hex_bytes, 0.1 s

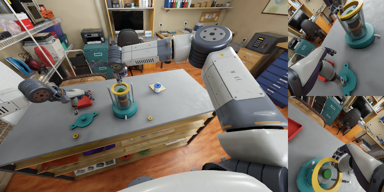R -150 363 478, 0 100 0, -22 0 98, 8, tips 15 36 124, 24 59 125, 6 58 125, -10 40 62, -21 40 56. L -345 433 354, 0 100 0, -36 0 -93, 96, tips 15 13 123, 24 -106 124, 7 -106 125, -10 -40 66, -22 -39 59. Base. Camera 569, 0 71 70, 100 0 0

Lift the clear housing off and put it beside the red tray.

803801776800800800FFF8008008008008008008007F47FA8008007EF8008008008517BD7657FB80279D000800800800800800800800800800800800800800800800800800800
